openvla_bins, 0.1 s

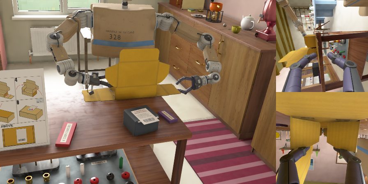R -117 -57 1498, 93 7 35, -29 -43 85, 66, tips 0 -43 146, 0 40 146. L 243 -32 1679, -95 23 -21, 11 88 46, 29, tips 0 23 146, 0 -23 147. Base. Camera 1497, 6 -89 -44

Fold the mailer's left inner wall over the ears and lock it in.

128 128 128 128 128 128 147 128 128 128 128 128 128 124 137 129 128 125 133 61 128 128 128 128 128 128 128 128 128
